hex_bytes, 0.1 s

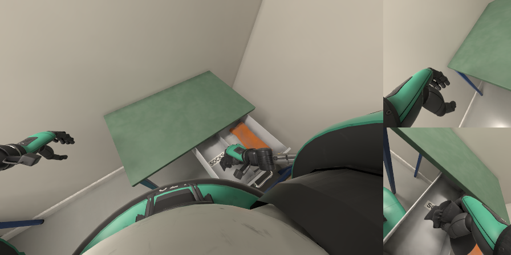R 196 627 202, 8 99 -9, -56 12 82, 6, tips 17 36 124, 21 57 125, 4 56 125, -12 53 122, -28 53 109. L -481 465 195, -1 100 9, 7 9 -99, 44, tips 15 -17 124, 21 -76 125, 4 -77 125, -12 -77 122, -28 -79 109. Base. Head -14 56. Camera 1415, 0 84 54, 100 -1 0

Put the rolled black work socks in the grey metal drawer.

80184F8DA7CE802834FF28008008008008008008008008008008008008008008008008008008008008008A3800800800800800800800800800800800800800800800800800800800800
